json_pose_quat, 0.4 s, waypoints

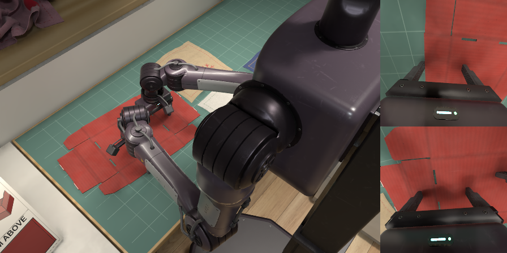R 507 -7 15, 2 0 -100, 12 99 0, 110. L 433 131 14, 3 0 -100, 99 -11 3, 94. Base. Camera -75 503 979, 39 -47 -79, -74 -67 3
{"right": {"position": [0.507, -0.007, 0.015], "rotation": [0.008, 0.059, 0.998, 0.000], "gripper": 0.110}, "left": {"position": [0.433, 0.131, 0.014], "rotation": [0.012, 0.746, 0.666, 0.012], "gripper": 0.094}, "base": [0.000, 0.000, 0.000]}

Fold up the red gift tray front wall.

{"right": {"position": [0.500, -0.007, -0.003], "rotation": [-0.002, 0.057, 0.998, 0.004]}, "left": {"position": [0.438, 0.131, 0.019], "rotation": [0.017, 0.746, 0.666, 0.017], "gripper": 0.092}}
